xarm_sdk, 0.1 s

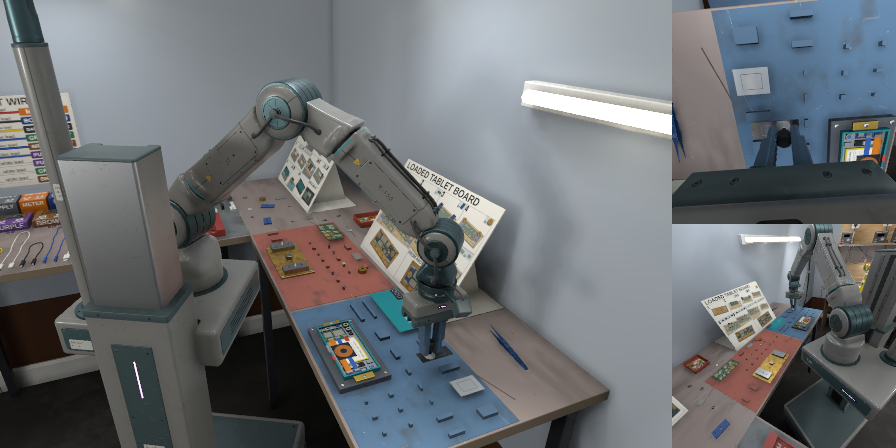R -101 -546 62, 0 0 -100, -48 88 0, 17. Base. Camera -817 -456 636, 90 12 -41, 12 -99 0
arm.set_servo_cartesian([-101.1, -546.1, 62.2, 180.0, -0.1, -151.3])
arm.set_gripper_position(128)
base.move(0.0, 0.0, 0.0)

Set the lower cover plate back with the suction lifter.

arm.set_servo_cartesian([-110.5, -492.9, 69.4, 179.8, 0.1, -151.4])
arm.set_gripper_position(0)
